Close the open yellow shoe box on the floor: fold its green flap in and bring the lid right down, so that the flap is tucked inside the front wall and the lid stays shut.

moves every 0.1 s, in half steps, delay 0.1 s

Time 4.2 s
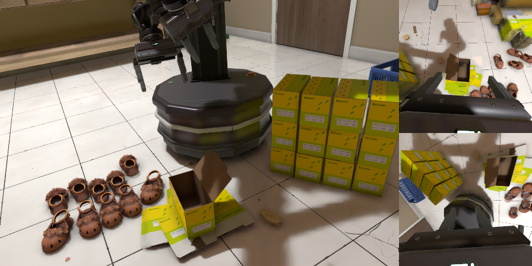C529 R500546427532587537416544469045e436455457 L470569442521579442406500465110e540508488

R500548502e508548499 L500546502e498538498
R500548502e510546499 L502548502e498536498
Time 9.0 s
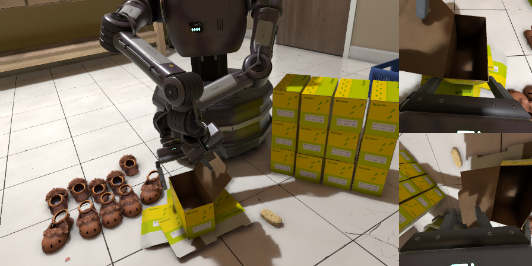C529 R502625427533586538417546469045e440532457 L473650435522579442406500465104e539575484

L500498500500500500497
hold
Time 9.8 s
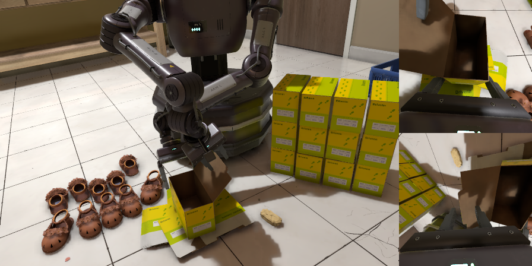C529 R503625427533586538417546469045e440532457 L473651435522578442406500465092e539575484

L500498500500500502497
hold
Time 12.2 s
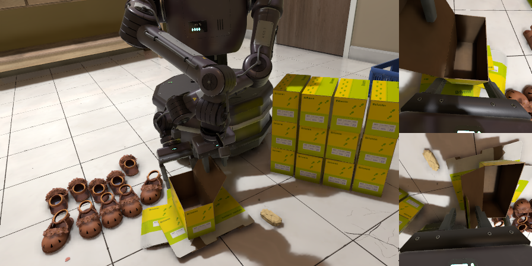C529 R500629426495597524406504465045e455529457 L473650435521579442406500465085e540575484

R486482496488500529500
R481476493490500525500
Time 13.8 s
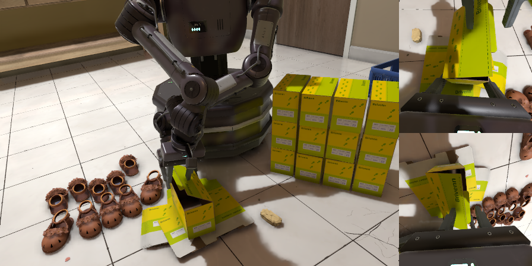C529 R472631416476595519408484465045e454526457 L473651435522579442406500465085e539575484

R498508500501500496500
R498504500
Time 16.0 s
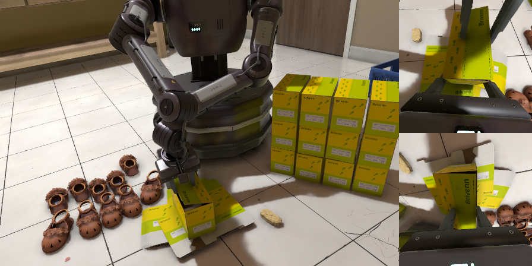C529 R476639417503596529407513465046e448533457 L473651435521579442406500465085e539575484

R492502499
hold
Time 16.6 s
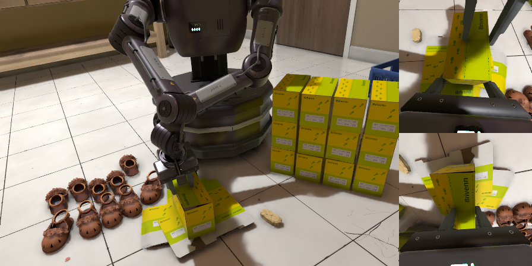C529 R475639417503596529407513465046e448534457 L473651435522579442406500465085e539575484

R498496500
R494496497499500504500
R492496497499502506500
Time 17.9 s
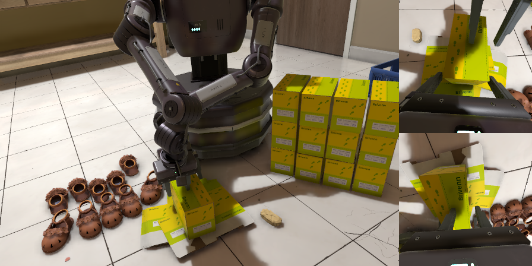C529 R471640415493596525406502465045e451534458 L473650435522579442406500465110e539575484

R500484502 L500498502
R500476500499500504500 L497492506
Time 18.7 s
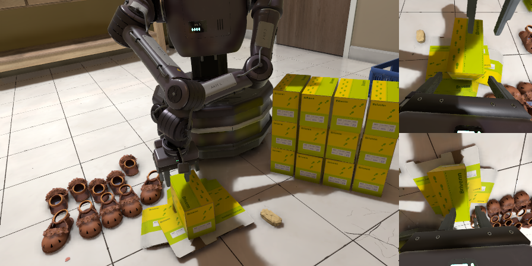C529 R472631415488597523406496465045e449527457 L471644440521579442406500465110e540577486

R502482502 L495484509
R500490502500500502500
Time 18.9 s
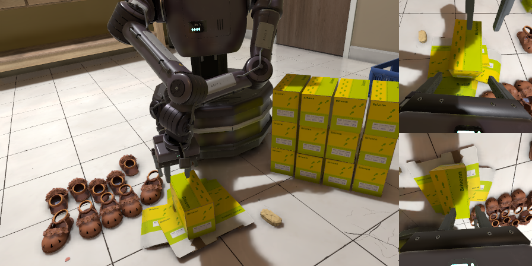C529 R472628415486596522407494465045e449525457 L470641442521579442406500465110e540578487

L500498502
hold
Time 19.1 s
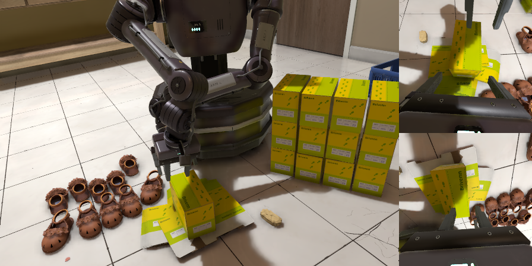C529 R472627416485596522407493465045e449525457 L469641442522579442406500465110e540578487

hold
R502492500500500500540 L502490500
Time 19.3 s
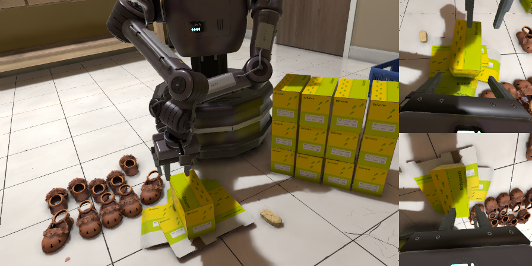C529 R472627416485596522407493465045e449525457 L470641442522579442406500465110e540578487

R502482500500500500540 L502480500
R500468502500500500540 L502466500
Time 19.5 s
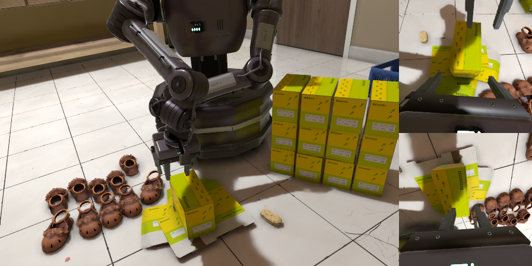C529 R473626415485596522407493465045e449525457 L470639442522579442406500465110e540579488

R498460502500500500540e494472501 L502456500
R500458502500500500540 L504454501
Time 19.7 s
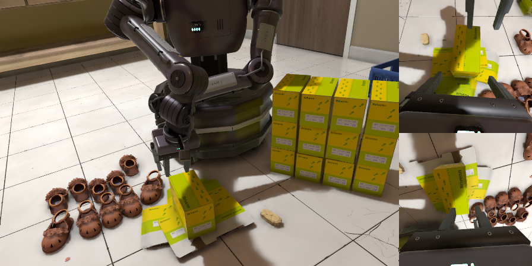C529 R472622416485596522407493465050e448522457 L470635442521579442406500465110e541579488

R500460502500500500540 L504458501
R500470502500500500539 L504470501
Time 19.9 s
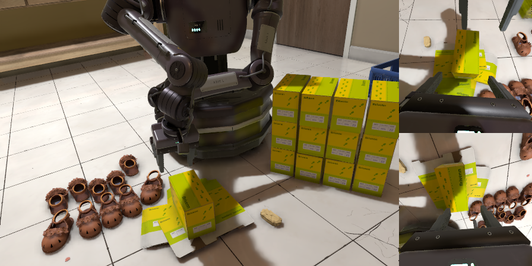C529 R472618415485596522407493465078e447519457 L470630442521579442406500465110e541581490

R500482500 L502480500
hold
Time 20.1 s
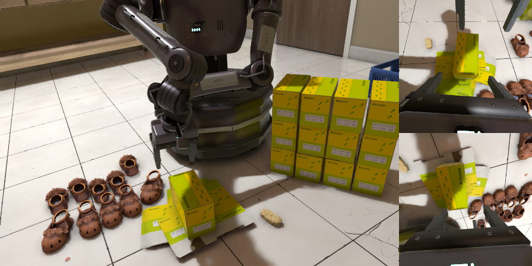C529 R472615416485596522407493465087e446517457 L471627442521579442406500465110e541582491

hold
hold
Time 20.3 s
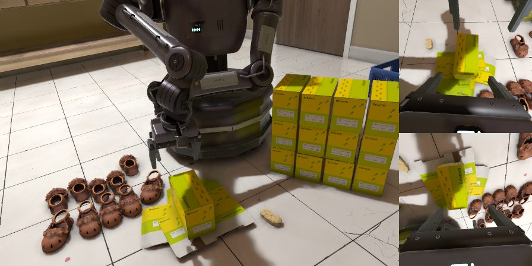C529 R472614415485596522407493465110e446516457 L471627442521579442406500465110e541582491

L500498500
hold
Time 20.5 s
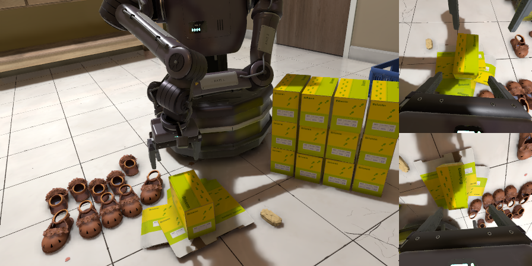C529 R472615415485596522407493465110e446516457 L471627442522579442406500465110e541582491

hold
hold
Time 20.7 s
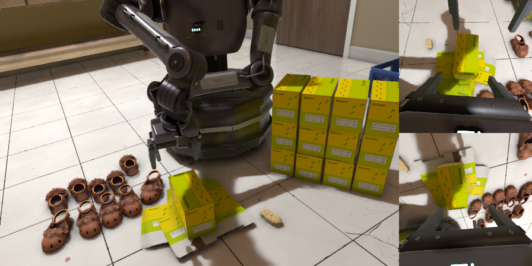C529 R472615415485596522407493465110e446516457 L471627442522579442406500465110e541582491

hold
hold
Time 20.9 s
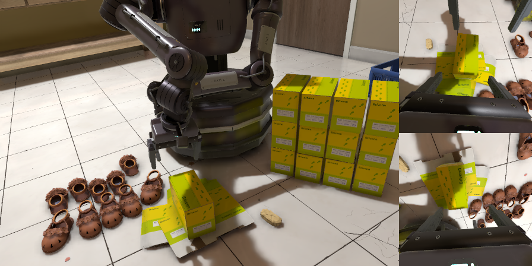C529 R472615415485596522407493465110e446516457 L471627442522579442406500465110e541582491

hold
hold
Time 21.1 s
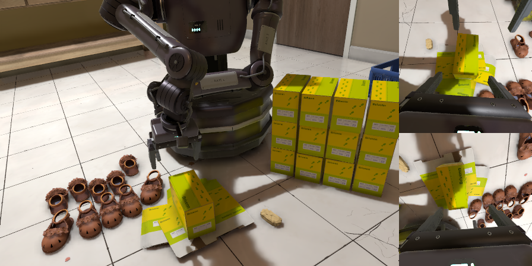C529 R472615415485596522407493465110e446516457 L471627442522579442406500465110e541582491

done
